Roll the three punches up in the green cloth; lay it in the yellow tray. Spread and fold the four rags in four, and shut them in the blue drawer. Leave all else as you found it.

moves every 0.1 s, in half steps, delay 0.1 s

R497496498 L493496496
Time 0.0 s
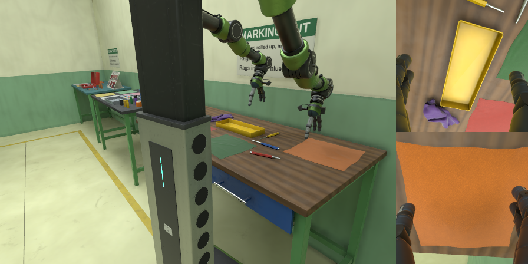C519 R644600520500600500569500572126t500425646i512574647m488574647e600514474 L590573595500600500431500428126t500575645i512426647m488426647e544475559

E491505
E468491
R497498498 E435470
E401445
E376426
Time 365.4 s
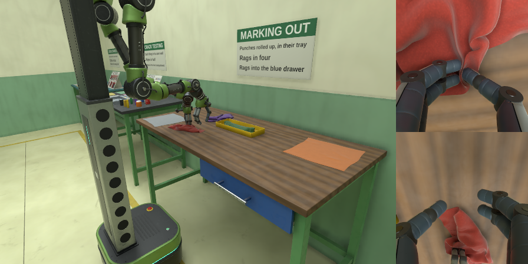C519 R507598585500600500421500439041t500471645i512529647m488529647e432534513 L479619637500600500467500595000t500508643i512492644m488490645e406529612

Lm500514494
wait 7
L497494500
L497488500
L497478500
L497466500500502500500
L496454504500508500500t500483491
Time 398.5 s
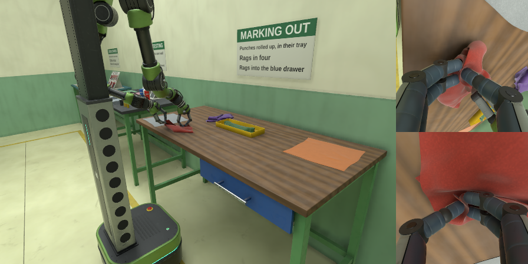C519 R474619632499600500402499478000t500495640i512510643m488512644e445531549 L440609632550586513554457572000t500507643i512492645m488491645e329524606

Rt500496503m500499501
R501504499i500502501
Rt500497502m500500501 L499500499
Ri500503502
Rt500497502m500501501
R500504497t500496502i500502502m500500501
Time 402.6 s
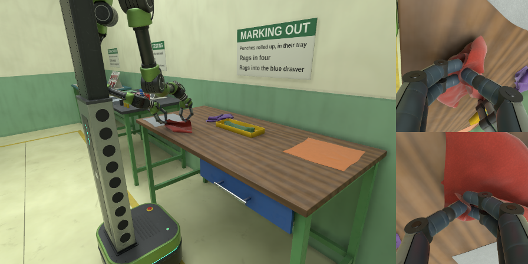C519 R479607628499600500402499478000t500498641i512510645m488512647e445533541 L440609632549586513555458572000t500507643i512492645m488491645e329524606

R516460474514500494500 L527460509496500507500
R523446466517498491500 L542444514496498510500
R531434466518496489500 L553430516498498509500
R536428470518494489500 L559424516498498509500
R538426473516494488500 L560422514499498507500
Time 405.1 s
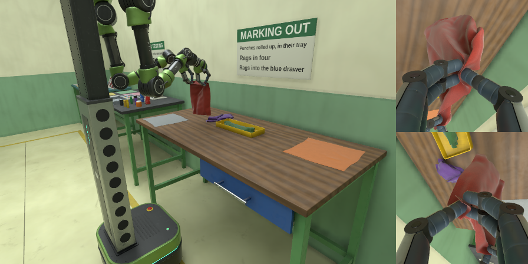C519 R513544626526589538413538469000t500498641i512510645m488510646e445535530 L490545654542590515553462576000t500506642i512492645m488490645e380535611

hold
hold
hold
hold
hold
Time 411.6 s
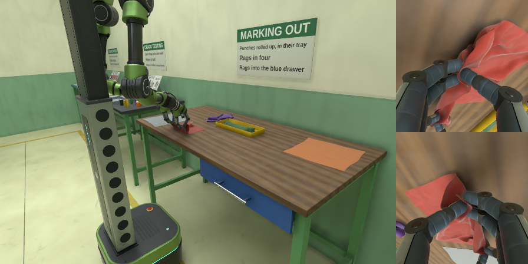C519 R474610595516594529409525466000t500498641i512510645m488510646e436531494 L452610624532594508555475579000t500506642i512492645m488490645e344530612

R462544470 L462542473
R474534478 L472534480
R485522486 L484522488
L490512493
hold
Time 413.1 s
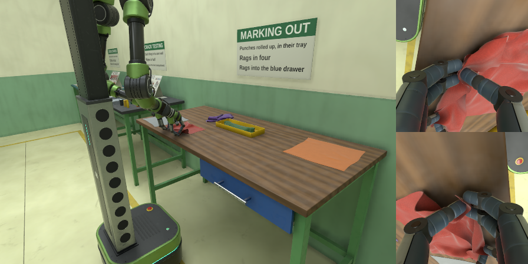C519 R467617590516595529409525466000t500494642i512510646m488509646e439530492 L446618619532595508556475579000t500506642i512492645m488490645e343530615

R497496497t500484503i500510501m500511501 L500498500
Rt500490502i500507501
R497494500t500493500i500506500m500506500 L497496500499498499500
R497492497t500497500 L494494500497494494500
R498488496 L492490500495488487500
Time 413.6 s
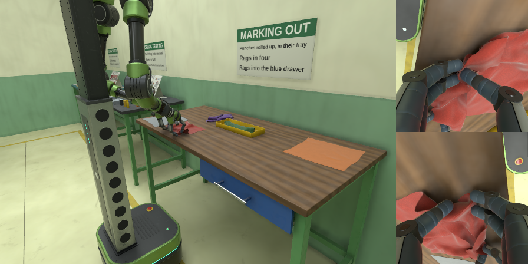C519 R467617590516595529409525466024t500478645i512520646m488520646e439530491 L446617619532594507555475580000t500506642i512492645m488490645e343530615

R498482493 L487484502492482479500
R500476492 L483482504487478472500
R501472490 L483480504485474470500
R501472490 L480480504482474470500
R502472491 L483480504482474470500
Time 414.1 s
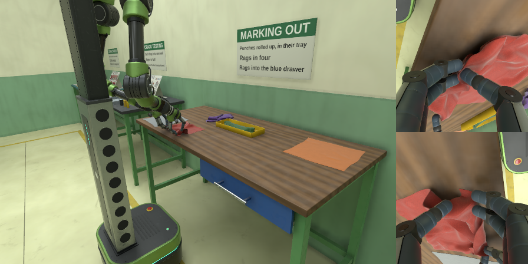C519 R467612589515595529409525466025t500478645i512521646m488521646e439529488 L443614619547588506538474589000t500506642i512492645m488491645e337528618

R507474493499500501500t500501500i500499500 L480482504482476470500
R513474495496502504500 L479484505480478471500
R525478499490506507500m500499500 L475490504479480470500
R541480503484510512500t500505498i500496499m500496499 L471498505478480471500
R554482506479512516500t500501500i500499500m500499500 L468504506478482471500
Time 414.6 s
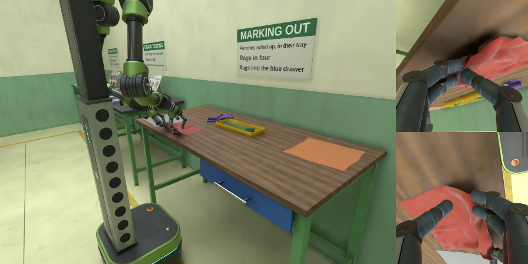C519 R471608588513596524408521467023t500480645i512520646m488520646e436529488 L439611620563577503519481596000t500506642i512492645m488491645e331524621

R561484507477514517500t500507498i500495499m500495499 L468506506476482473500
R563486509477514517500t500501501i500498501m500498501 L468508506476484473500
R564486507475514515500t500503499i500497499m500497499 L468508506476486473500
R561488507475514515500t500508497i500493498m500493498 L469508504476488476500
R554490506478512512500t500500501i500499500m500499500 L473506503479490478500
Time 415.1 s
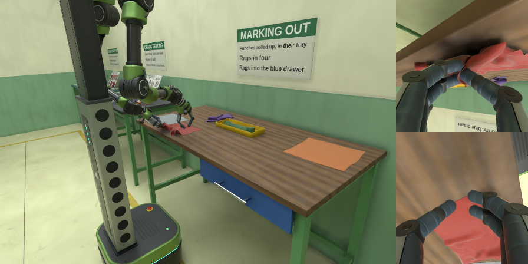C519 R483605589503600507403505474012t500485644i512515645m488515645e433532502 L433612621577564499506494600000t500506642i512492645m488491645e327522624

R540492504483508509500t500505499i500495499m500495499 L480504501482494484500
Rt500497503i500501502m500501502 L489502500
Rt500502500i500498500m500498500
Rt500497501i500502501m500502501
hold
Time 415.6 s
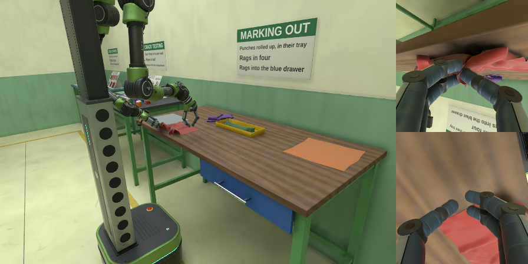C519 R488604590499600500403499478008t500487645i512512646m488513646e434534509 L431613621581558497503501600000t500505642i512492645m488491645e325521624

Rt500498501
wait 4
L501500499
hold
hold
hold
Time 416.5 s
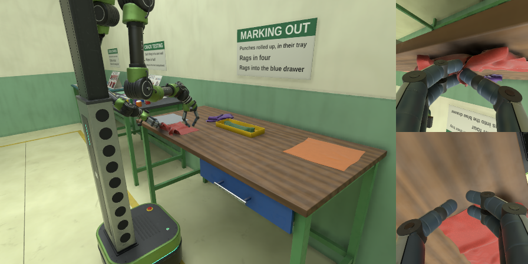C519 R487604590500600500403500478012t500485646i512514646m488514646e434534509 L431613621581558497503501600000t500505642i512492645m488491645e325521624

Lt500489494i500510495m500511495
Lt500491496i500508496m500509496
Rt500499500i500501500m500501500 L497498500t500492497i500507497m500508497
Lt500499500i500502499m500503499
Rt500498500i500502500m500502500 L496498499t500509502i500494501m500495500
L496498499t500512503i500492502m500493501
Rt500498500i500502500m500502500 Lt500516503i500488502m500488501
Rt500499500 L497498500t500510502m500492501
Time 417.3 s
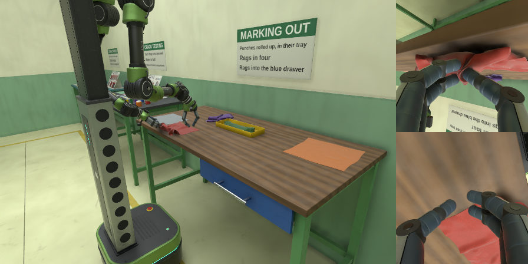C519 R487604590500600500403500478015t500483646i512515646m488516646e434534509 L431612622581558497503501600010t500514644i512487646m488487646e325520624

Rt500499500i500502500 L497498500t500508500i500492500m500492500
Rt500499500m500501500 L496498499t500504500m500495500
Rt500498500i500503500m500502500 L493496499t500505500i500494500m500494500
Rt500498500 L490492499i500496500
Rt500496500i500504500m500504500 L486484501t500504500i500496500m500496500
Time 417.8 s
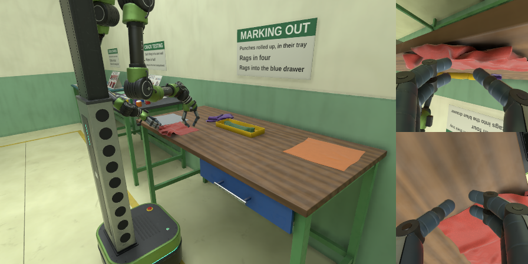C519 R487604590500600500403500478020t500481646i512518646m488518646e434534509 L430612622581558497503502600032t500525645i512476647m488476646e324520625

L479476502
R500500500t500496500i500504500m500504500 L479472505501500501500t500503500i500497500m500497500
R500500503500498500500m500503500 L482472508506500505500i500498500
R502500507500496500500t500497500m500503500 L495472514512502511500t500501500
R500500511500492500500 L506476520518504519500
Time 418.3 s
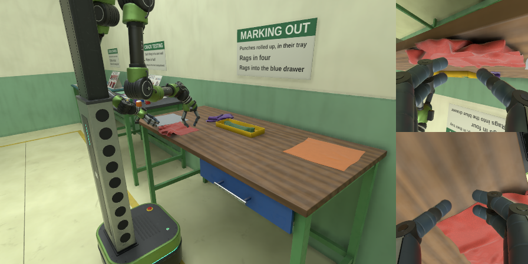C519 R488604590500600500403500477029t500476646i512523646m488522646e435534509 L426608623580560498503500600040t500529646i512472647m488472646e320517628

R502500515500490500500i500502500m500502500 L520478526521508525500
R501502517500488500500 L527478527524510527500
R502502518500488500500t500499500 L530478530524512530500
R502502518500488500500m500501500 L531480531524514530500
R502502521500488500500t500498500i500501500m500501500 L531480534523516532500
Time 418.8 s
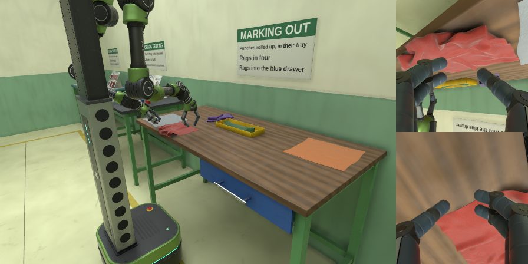C519 R488605593500600500405500470033t500474646i512525646m488525646e436534511 L430604628568573503510487599040t500529646i512472647m488472646e319518608

R502502521500488500500m500501500 L530482536521518533500
R501502520500488500500i500502500m500502500 L531480534521518533500
R502502518500490500500 L530480533520520535500
R501502520500488500500t500499500 L531484531520522535500
R501504520500488500500 L533492533517526535500
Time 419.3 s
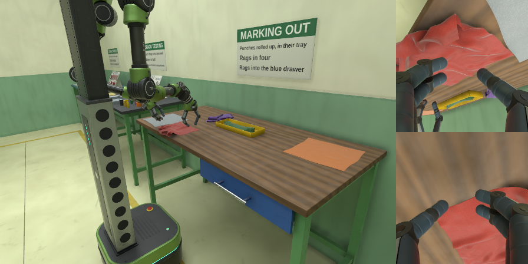C519 R488605597500600499407499463037t500473646i512527646m488527647e437535514 L435600635551586507526478594040t500529646i512472647m488472646e326522600

R499506521500486500500i500501500m500501500 L537502537514528535500
R498508520500484500500 L541512538511530535500
R499508521500484500500t500499500 L543518539509532535500
R499508521503482500500 L544522541507532534500
R499508521501482501500i500501500m500501500 L546522542506534532500t500501500i500499500
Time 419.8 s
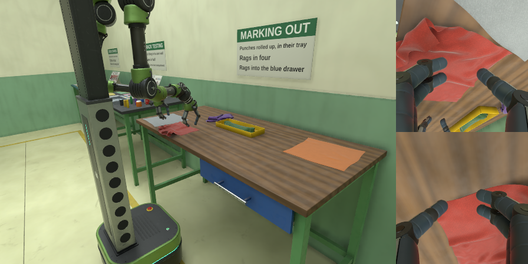C519 R488606602500600499411499454039t500471646i512527646m488527647e438535517 L443602642530595506548479585040t500529646i512472647m488472646e340528598

R498508520501482501500 L546522542503536532500
R498508520500484500500t500499500i500501500m500501500 L544520541503536532500
R497508521501484499500 L544520541500538533500
R498508520500484500500 L541520538500534530500
R496506516500486500500 L537516531497530524500
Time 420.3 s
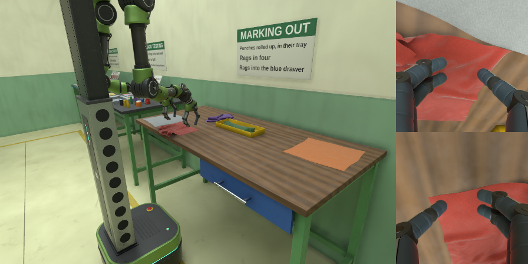C519 R488608606500600500417499444041t500470646i512528647m488528647e439535519 L451607651510600502570492571041t500530646i512471647m488472646e359534602

R498504511500490500500 L524510522498522517500
L512504511
hold
L500500500
hold
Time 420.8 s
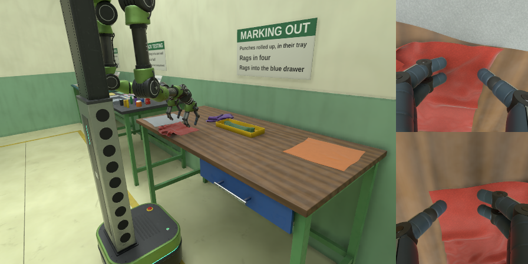C519 R488609608500600499421499439041t500470646i512528647m488528647e440535520 L455609654500600500579500562041t500530646i512471647m488472646e365535605

hold
hold
hold
L499498499
hold
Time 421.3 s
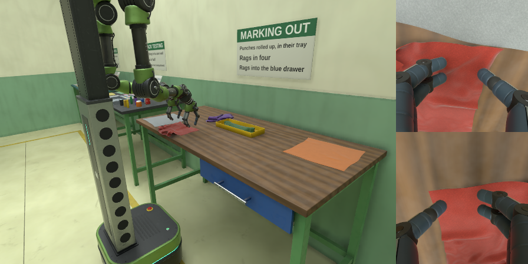C519 R488609608500600499421499439041t500470646i512528647m488528647e440535520 L455609654500600500579500562041t500530646i512471647m488472646e366535605

hold
R499508507 L501508501
R504518517 L507518507
R505530529 L515530514500502500500
R509538535501500499500 L520538516
R505538527 L518538513
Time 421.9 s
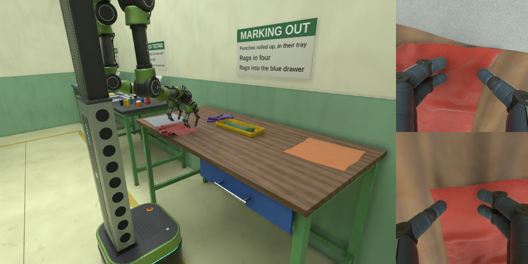C519 R488613612500600499421499439041t500470646i512528647m488528647e442535525 L457613656500600500579500561041t500530646i512471647m488472646e369535607

R504532517 L510534507
R500524506 L503524503500500500500
R499516501 L499516499
R499510499 L497510497
hold
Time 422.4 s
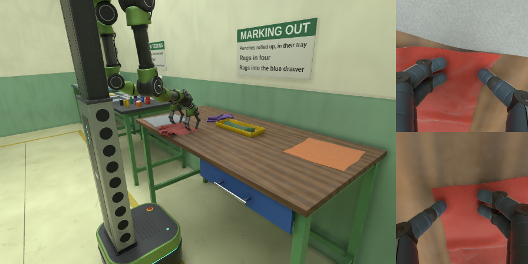C519 R489618614500600500421500439041t500470646i512528647m488528647e443535528 L458618657500600500579500561041t500530646i512471647m488472646e372535608

hold
hold
hold
hold
R497500497
R497502497 L499502499
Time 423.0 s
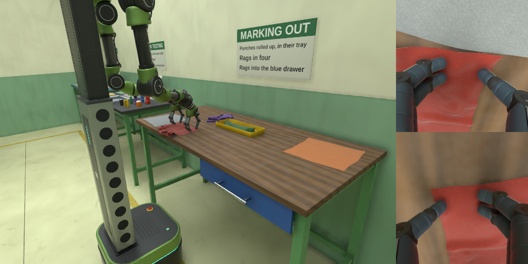C519 R489619614500600500421500439041t500470646i512528647m488528647e443535528 L458619657500600500579500561041t500530646i512471647m488472646e372535608

R499504499 L499504499
R499506499 L499506499
R499506499 L499506499
R499508499
hold
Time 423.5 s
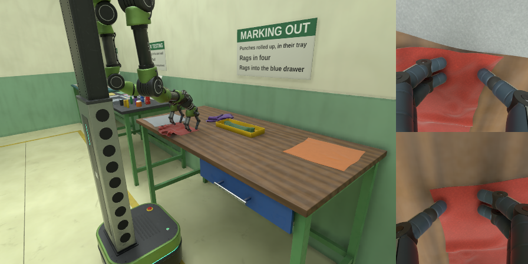C519 R489619614500600500421500439041t500470646i512528646m488528646e443535528 L458619657500600500579500561041t500530645i512471646m488472646e372535609

hold
R499506499t500500499 Lm500499500
Ri500501501
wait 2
Rt500502501i500499501m500499501 L499504499
Rt500504500i500497500m500496500 L500504500t500495499i500504499m500504499
R500504500t500510498i500492499m500492499 Lt500490498i500508499m500508499
Rt500514496i500489498m500488498 Lt500486496i500511498m500510498
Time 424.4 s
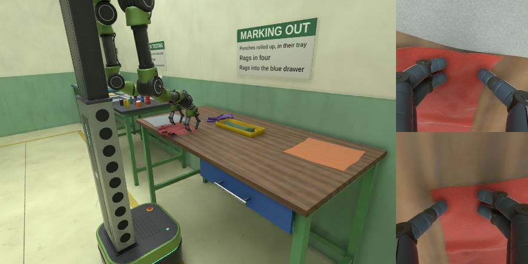C519 R489619614500600500421500439037t500473645i512527646m488527646e443535529 L458619657500600500579500561039t500528645i512472646m488473646e372535609

Ri500489498m500489498 Lt500486496i500511498m500511498
R503502500i500492499 L500502500t500489497i500510498m500510498
Rt500502501i500497500m500497500 Lt500496500i500505500m500505500
R501502499t500499502i500500501m500500501 L501502499t500501502i500501501m500501501
Rt500497502
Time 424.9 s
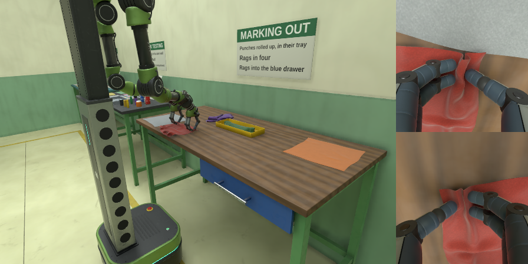C519 R489620614500600500421500439013t500485642i512516644m488516644e444535529 L458620657500600500579500561010t500513641i512485644m488485644e372535609

R499504499 L500504500t500503502
Rt500497501i500502501m500501501 Lt500503502i500498502m500498502
Rm500502501 Lt500504502
Ri500503502 L499504499
R500504500t500497501i500504502m500503501 Lt500504501i500497501m500497501
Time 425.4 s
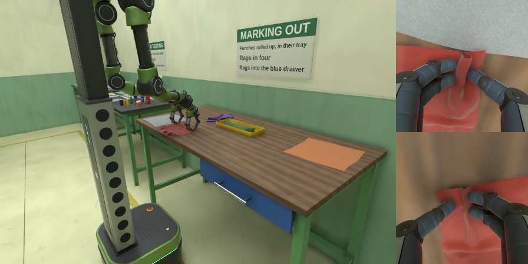C519 R489620614500600500421500439016t500482644i512516645m488516645e444535529 L459619658500600500579500561015t500516644i512484645m488484646e373535609

Rt500496502i500505502m500505502 L500506500t500506501i500495501m500495501
Rt500495502i500506502m500506502 Lt500507501i500494501m500494501
Ri500506502 L499504499i500494501m500494501
Rt500495501i500506502m500506502 Lt500506501i500494501m500494501
Rt500499500i500503501m500502501 Lt500503501i500497501m500497501
R500504497t500499501i500502502 Lt500498500i500502500m500502500
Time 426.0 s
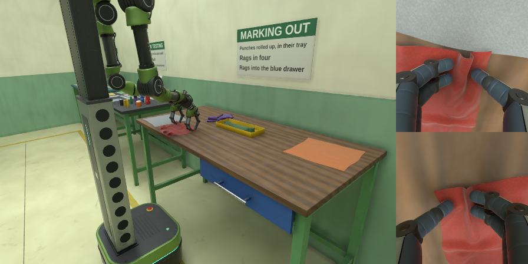C519 R489619615500600500421500439022t500479645i512519646m488519646e444535529 L459619658500600500579500561025t500522644i512480646m488480646e373535609

R501504499i500502501 L499506499t500492498i500506499m500507499
Rt500503499i500499500m500499500 Lt500486496i500510497m500511497
Rt500507498i500496499m500495499 L499504499t500485494i500512496m500512496
Rt500512496i500492498m500491498 L500502500t500487495i500511497m500511497
Rt500512495i500491497m500490497 Lt500494498i500506499m500506499
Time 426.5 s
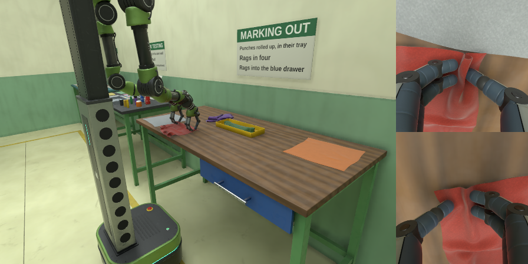C519 R490619615500600500421500439016t500483644i512517645m488517645e444535529 L459620658500600500579500561001t500508640i512490643m488490643e373535609

Rt500509497i500492498m500492498 L501502499t500501502i500501501m500501501
R500502500t500503500i500497500m500497500 Lt500503503i500499502m500499501
Rt500498502i500500501m500500501 L499504499t500504503i500498502m500498501
R500504500t500497502i500501502m500501501 Lt500504503i500497502m500498502
Rt500497502i500502502 Lt500504502m500497502
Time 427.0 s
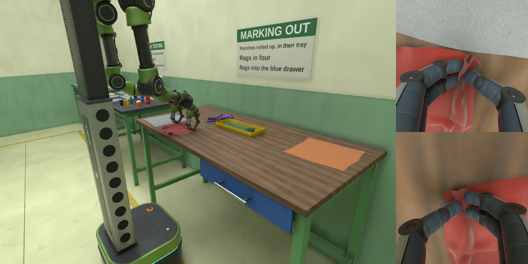C519 R490620615500600500421500439002t500491642i512511644m488510644e444535530 L459620658500600500579500561000t500509642i512492644m488492644e373535609

Rt500497502m500502502 Lt500504502i500496502
Rt500497502i500503502 Lt500504502
Rm500502501 Lt500504502
Rt500497501m500503501 L499506499t500504502i500496502m500496502
R499506499t500497501i500503501 L499506499t500505502
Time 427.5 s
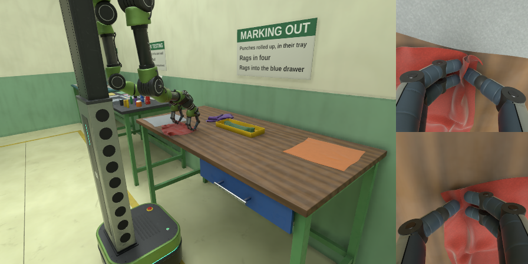C519 R490619615500600500421500439006t500488644i512511645m488511645e444535530 L459619658500600500579500561004t500511644i512490645m488490645e373535609

R500504500t500500501i500501501m500500501 Lt500501501i500499501m500499501
Rt500503499i500498500m500498500 L499506499t500498500i500501500m500502500
Rt500506498i500496499m500495499
Rt500508497i500494498m500494498 L499504499t500496499i500503499m500503499
R500504500t500511495i500491497m500491497 L499504499t500492497i500507498m500507498
Rt500513493i500490496m500489495 Lt500489495i500509497m500509497
R503504500t500515492i500488495m500487494 L500504500t500486493i500511496m500512495
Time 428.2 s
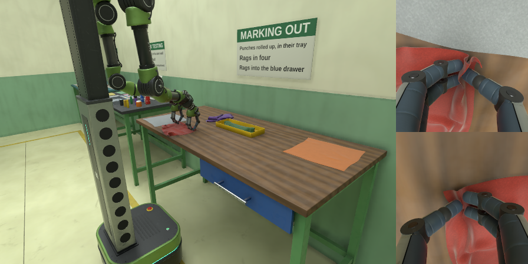C519 R490620615500600500421500439000t500493642i512508644m488508645e444535530 L460620658500600500579500561000t500507643i512493644m488493645e374535610

Ri500488495 Lt500485492i500512495m500513494
R501504499t500514493 L500504500
Rm500488495
L499506499
R499506499
L499504499
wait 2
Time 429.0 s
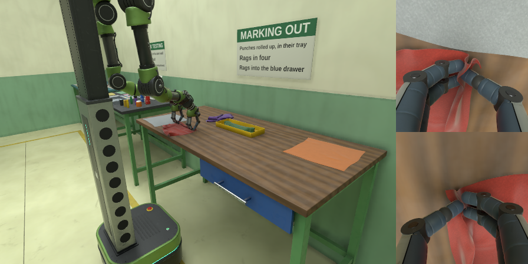C519 R490620616500600500421500439000t500494642i512508644m488508644e444534530 L460620658500600500579500561000t500506642i512494644m488494644e374535610

R500500497 L499500499
R500496497 L499496499
R500490497 L499490499
R500482497 L499482499
R501474496m500488495 L498474496
R503466494 L498466493
R508462494t500514493 L501462493
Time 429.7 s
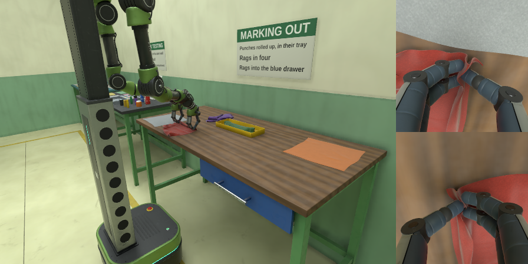C519 R491617615500600500421500439000t500494642i512508644m488507644e444535529 L460617658500600500579500561000t500506642i512494644m488494644e373535609

R511460494 L504458493
R511464494 L504464493
R510470493m500488495 L504470493
L501480496
hold
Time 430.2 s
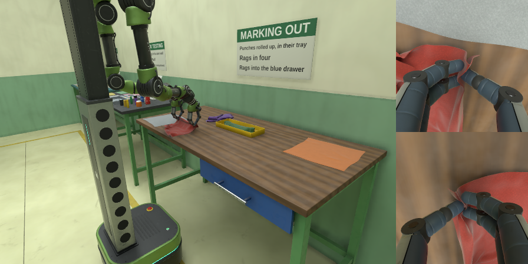C519 R493610614500600500421500439000t500494642i512508644m488507645e443535527 L461610657500600500579500561000t500506642i512494644m488494644e371535608

R500496497i500488495
Rt500515492 L499498499
hold
hold
R498486496501500499500 L498486496501498499500
R497470489503502497500 L495470490503498497500
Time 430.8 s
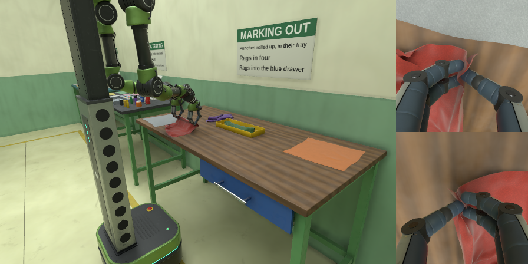C519 R493609614500600500421500439000t500494642i512507644m488507645e443535527 L461609657500600500579500561000t500506642i512494644m488494644e371535608

R495444482504504496500 L494446480504494496500
R493424475505506494500 L489424474505494494500
R490410469505508494500 L490408469505492491500
R490402469505508494500 L487402467505490491500
R489400468505508494500 L489400465505490491500
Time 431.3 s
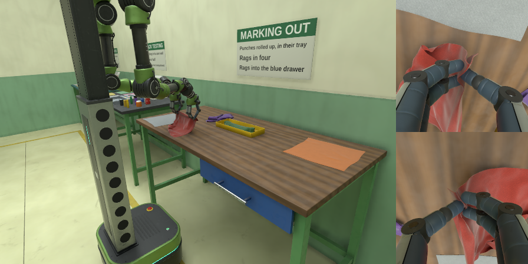C519 R492595610504600504419505442000t500494642i512507644m488507645e439535519 L460595652504600503576494564000t500506642i512494644m488494644e364535606

R489400468505508494500 L487400467504490493500
R487400467504508493500 L484402467504492493500
R481402464504508493500 L481402464503494494500
R477402463504506496500 L476404461504494496500
R473404459503506497500 L473404459503494497500
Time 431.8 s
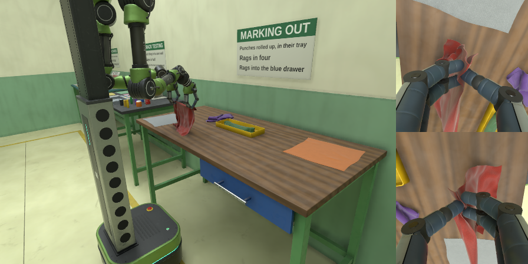C519 R489575604508599507416511447000t500494642i512507644m488507645e436534512 L457575645509599507572489568000t500506642i512494644m488494644e358534604

R473404459503504497500 L470406459503496497500
R473406459503504497500 L470406459501496496500
R473406459503504497500 L471406460501496496500
R473410459503504497500 L473410462
R477424466 L476424467501496499500
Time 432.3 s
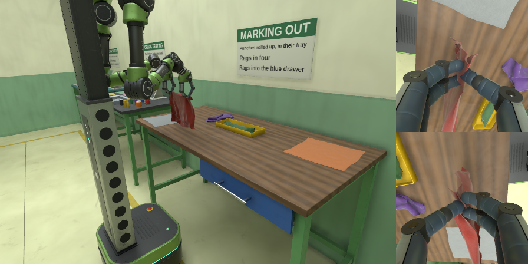C519 R484557596511599509415514449000t500494642i512507644m488507645e435533506 L452557637512599509570486570000t500506642i512494644m488494644e353533606

R482442472501504499500 L480442474
R488464484 L487464485
hold
hold
hold
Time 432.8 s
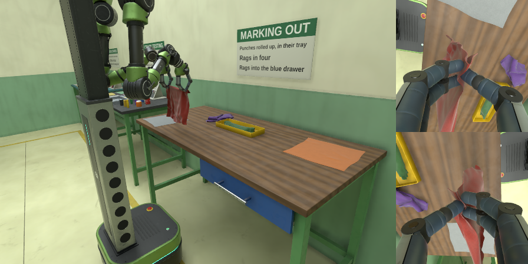C519 R482549592511599510414515451000t500494642i512507644m488507645e435533505 L450549634512599509569485571000t500506642i512494644m488494644e353533607

hold
L499498499
hold
hold
hold
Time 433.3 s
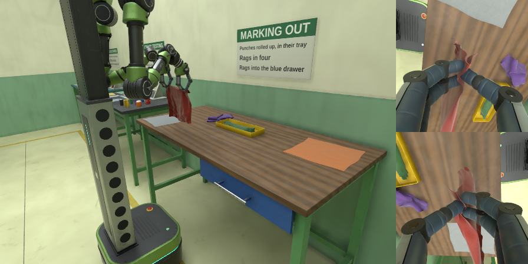C519 R482549592511599510414515451000t500494642i512507644m488507645e435533505 L450549634512599509569485571000t500506642i512494644m488494644e354533607

hold
hold
hold
hold
hold
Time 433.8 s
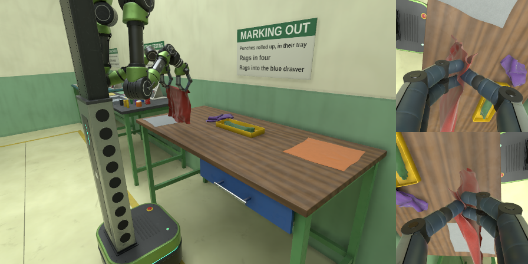C519 R482549593511599510414515451000t500494642i512507644m488507645e435533505 L450549634512599509569485571000t500506642i512494644m488494644e354533607

hold
hold
hold
hold
hold
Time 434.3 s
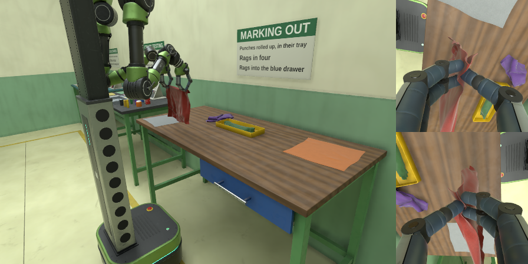C519 R482549593511599510414515451000t500494642i512507644m488507645e435533505 L450549634512599509569485571000t500506642i512494644m488494644e354533607

hold
hold
hold
hold
hold
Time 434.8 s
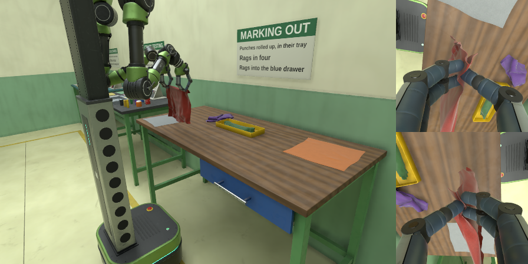C519 R482549593511599510414515451000t500494642i512507644m488507645e435533505 L450549634512599509569485571000t500506642i512494644m488494644e354533607

hold
hold
hold
hold
hold
